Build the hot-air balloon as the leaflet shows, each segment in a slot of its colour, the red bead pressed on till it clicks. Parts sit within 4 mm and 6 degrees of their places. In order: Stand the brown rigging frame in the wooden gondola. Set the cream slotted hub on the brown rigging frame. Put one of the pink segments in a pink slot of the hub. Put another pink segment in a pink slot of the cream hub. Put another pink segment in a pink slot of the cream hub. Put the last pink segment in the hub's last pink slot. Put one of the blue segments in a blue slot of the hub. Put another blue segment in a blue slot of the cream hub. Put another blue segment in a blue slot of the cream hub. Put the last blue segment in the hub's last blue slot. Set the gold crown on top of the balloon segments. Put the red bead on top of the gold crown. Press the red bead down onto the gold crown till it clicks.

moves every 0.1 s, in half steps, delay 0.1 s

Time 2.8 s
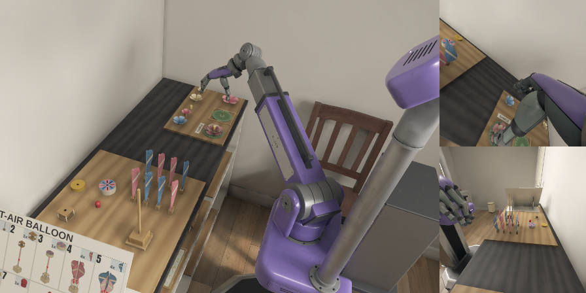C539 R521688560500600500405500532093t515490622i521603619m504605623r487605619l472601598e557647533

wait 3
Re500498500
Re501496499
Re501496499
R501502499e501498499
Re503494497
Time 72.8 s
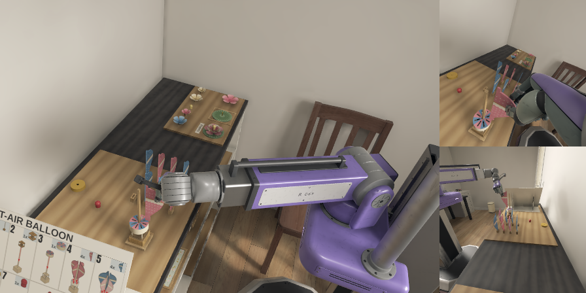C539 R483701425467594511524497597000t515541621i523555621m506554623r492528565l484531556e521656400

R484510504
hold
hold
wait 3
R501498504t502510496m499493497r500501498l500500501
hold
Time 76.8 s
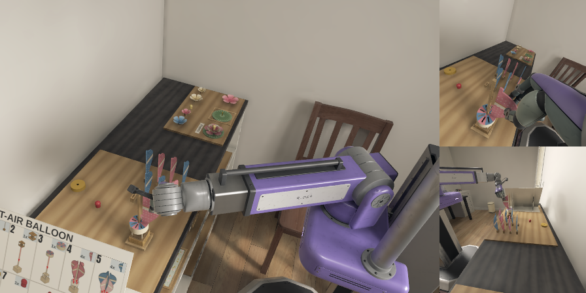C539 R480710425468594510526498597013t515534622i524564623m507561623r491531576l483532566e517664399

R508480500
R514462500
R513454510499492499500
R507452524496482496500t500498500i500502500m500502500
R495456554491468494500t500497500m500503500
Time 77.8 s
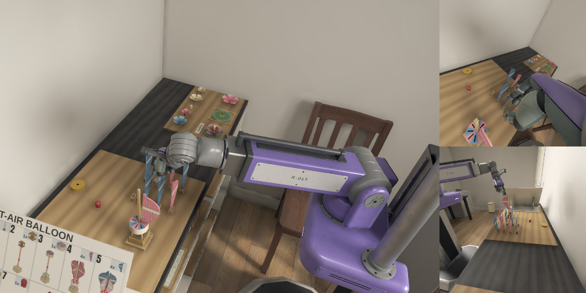C539 R479695445474596489488509599017t515531622i524564623m507564623r492532578l482532570e524648424

R501510607487452504500
R506520607486452506500
R512530605486454509500
R518538605489452511500
R525544600492454514500
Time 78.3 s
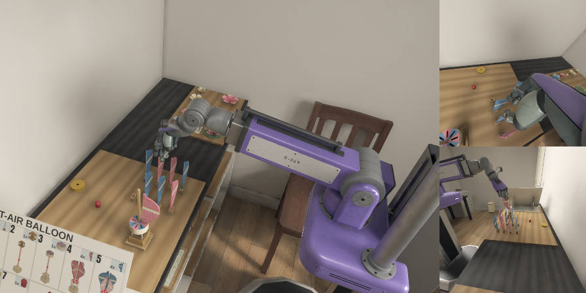C539 R479698471481592467448519583017t515531622i524564623m507564623r492532578l482532570e530651458

R528546595492454517500
R529548587492454517500
R532550585494454517500
R533548580497456520500
R532544573499458521500
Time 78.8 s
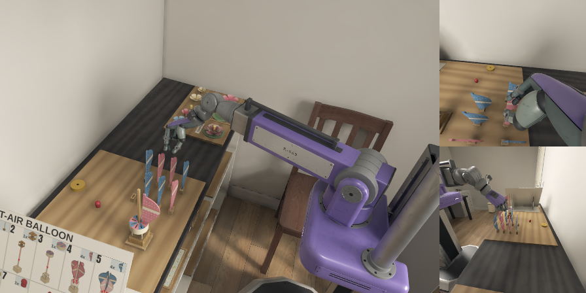C539 R486710494485587453416515553017t515531622i524564623m507564623r492532578l482532570e539664491

R524532555502466518500
R516520535503478517500
R509508514
R504502504503496503500
hold
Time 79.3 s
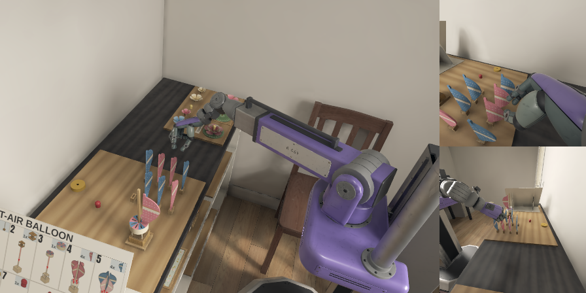C539 R491718507484585449405500530017t515531622i524564623m507564623r492532578l482532570e544674509

R501498499500500500500
R500502497t500501500i500497499m500499500
R499512490t500502500
R497526483t500507498i500496499m500497499r500499497l500500499
R496534476t500502500i500500501m500498500r500500499l500500501
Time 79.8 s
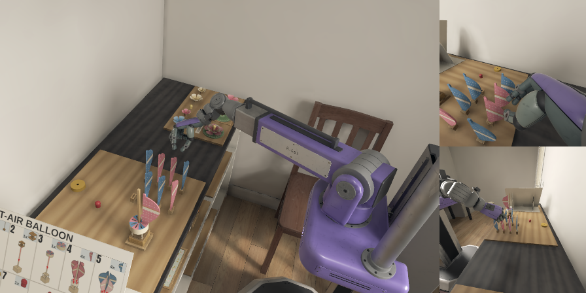C539 R491719506485585450404500529015t515532622i524561622m507563623r492532578l482532570e544675508

R494536477t500503499i500502500l501500500
R496532479t501505498i499499500m499497499r500499497l501500498
R497528483t500499501i500499500m500499500r499500500l500500501
R499514490t500501500m500499500l500500501
R500504497t499496502i501501500m500501501
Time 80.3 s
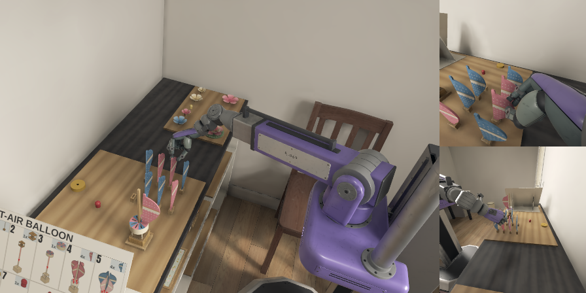C539 R490728501485585450404500529007t516538620i523560622m506560622r492531576l482532569e543683504

hold
Rt500501501i500497499m500498500
Rt500504500i500495499m500495500
Rt500505500i500497499
Rt500505500i500501500m500495500
Rt500504500i500499500m500495500
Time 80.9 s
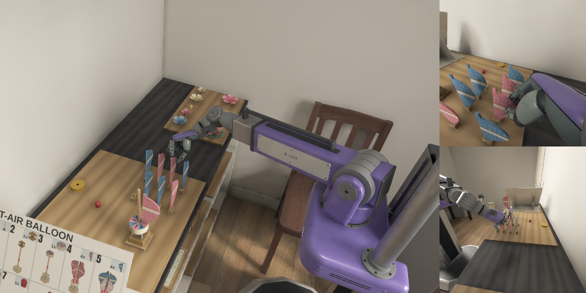C539 R490729500485585450404500530003t515538622i524557622m506557623r491532578l482532570e543683503

Rt500504500i500502501m500497500
Rt500499500m500501500
Ri500499500m500501499
Ri500495499
hold
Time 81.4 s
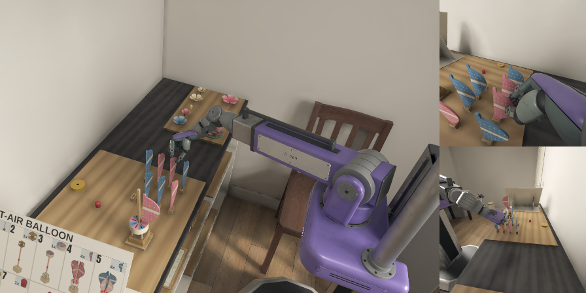C539 R490728500485585450404500529003t515539623i524558622m506556623r491532578l482532570e543683503

Ri500495499
Rt500506498i499499500m500497499
Rt501511496i499498499m500495498r501499496l501500497
Rt502514494i498497499m499494497l502499496
Ri499495498r500499496
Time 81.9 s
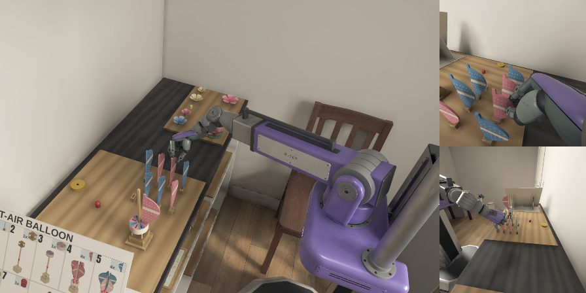C539 R490729500485585450404500530000t515540622i524555621m507555622r491531577l482532570e543683503

Rt501511496r500499496l502500496
Ri499494498r500499496l502500496
Rm500495498r500499496
Rr500499496l501499496
R500490500
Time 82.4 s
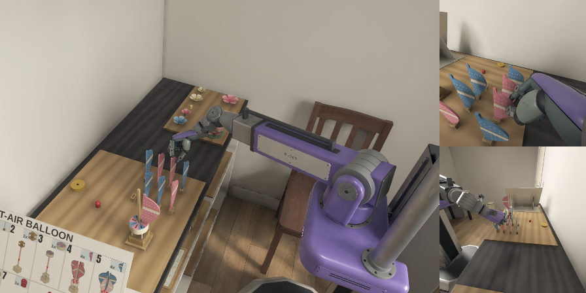C539 R489729500485585450404500530000t515541622i524555621m506555622r492530572l484531563e543683503

R501478501r500499496l500500497
R501464501r500499496l500500498
R503456500
R503456500r500500496l500501498
R501460501
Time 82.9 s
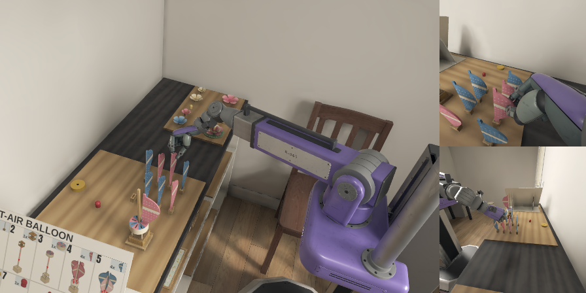C539 R490722500485585450404500530000t515541622i523555621m506555622r492528567l483530558e543678503

R501472501
Rr500500497
hold
R500498500
hold
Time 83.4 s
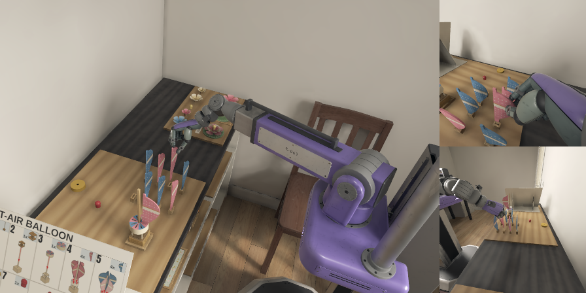C539 R490717500485585450404500530000t515541622i523555621m506555622r492529564l483531556e543673503

hold
hold
R501500499
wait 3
R506494508500512500500
R513488521500526497500
R529478542500538497500
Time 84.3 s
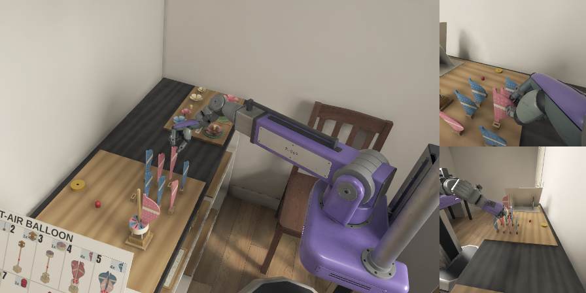C539 R490716502482585451406501535000t515541622i523555621m506555622r492529564l483531556e544673503

R537468562500546497500
R544460577499552496500
R547458583499552496500
R550456586500552497500
R550456586500552497500
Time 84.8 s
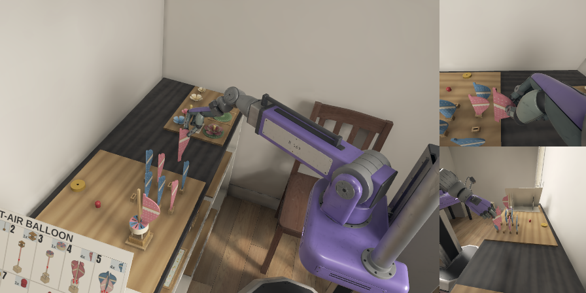C539 R500707520466585460429504570000t515541622i523555621m506555622r492529564l483531556e555666503

R552456584500554497500
R549460579500552497500
R547460572501552499500
R547462566503552497500
R544466558503554497500
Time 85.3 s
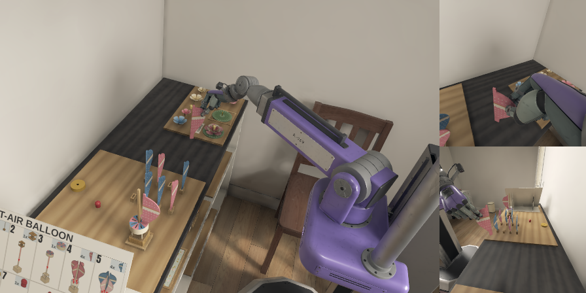C539 R512697541453586479468506595000t515541622i523555621m506555622r492529564l483531556e562656506

R541470549501554499500t500510496m500494497
R539472544501554499500
R536474538503552497500
R533476535503552497500
R531478531503554497500
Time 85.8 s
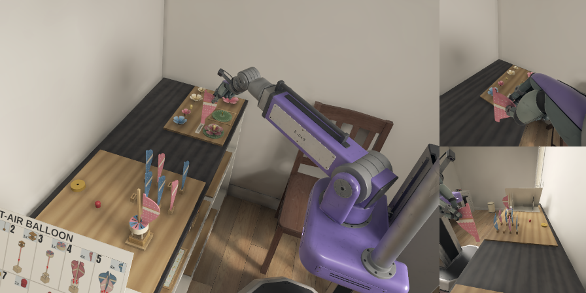C539 R522689554450587503515505599000t515541622i523554621m507554622r492529564l483531556e562650505

R530480529503554497500
R527480527503554497500
R526482525504552499500
R524482524504554499500
R520486520504554499500
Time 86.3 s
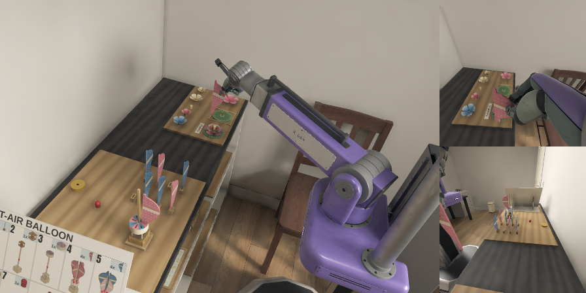C539 R530685562458587527558502581000t515541622i523554621m507554622r492529564l483531556e555646505

R516488515503550500500
R511492511503540500500
R506494508503530500500
R503498503500516500500
R503498500500506500500
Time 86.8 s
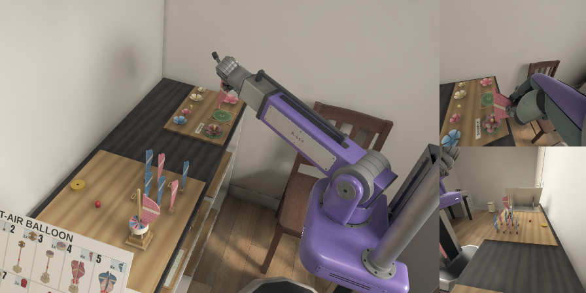C539 R533682566470586543583501556000t515541622i523554621m507554622r492529564l483531556e545645508

R501498499
hold
R500500500
hold
B500502500
B501506500
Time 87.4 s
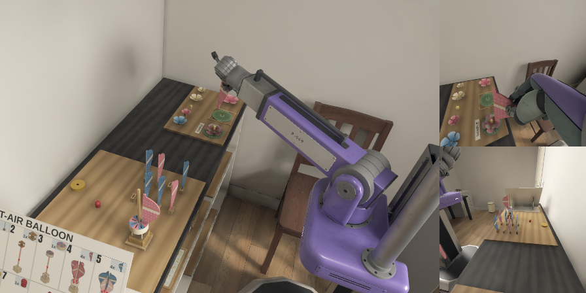C539 R533682566471586543584501555000t515541622i523554621m507554622r492529564l483531556e544645509

B502511500
B503518500
B504524500
B505530500
B506536500
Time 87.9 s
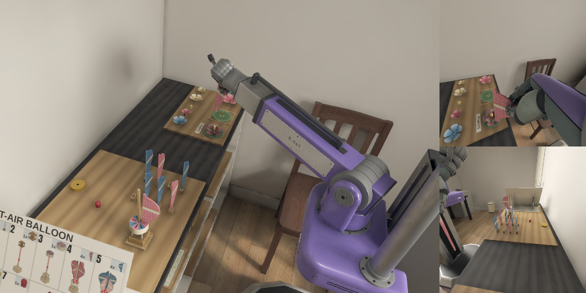C539 R529682558471586543584501555000t515541622i523554621m507554622r492529564l483531556e540645502

B507542500
B507546501
B508550501
B509555500
Rt501510496 B510560500
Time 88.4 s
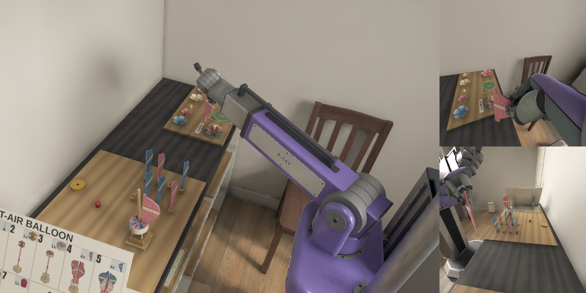C539 R517682536471586543584501555000t515541622i523554621m507554622r492529564l483531556e529645482

B510564500
B511567500
B511569500
B511570501
B512572501
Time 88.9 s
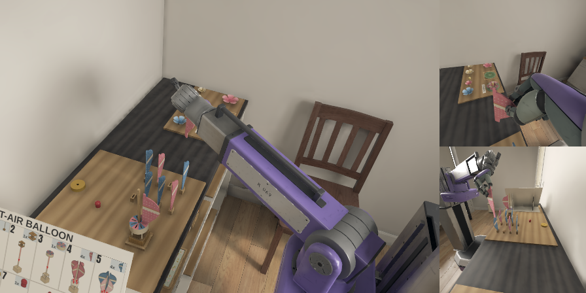C539 R501683505471586543584501555000t515541622i523554621m507554622r492529564l483531556e513645451

B512573501
B512574500
B512575500
B512575500
B512573501
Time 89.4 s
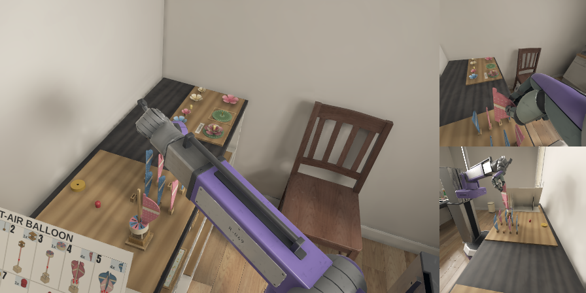C539 R482682470471586543583501555000t515541622i523554621m507554622r492529564l483531556e495645416

B512572501
B511568500
B511566500
B510563500
B510560500
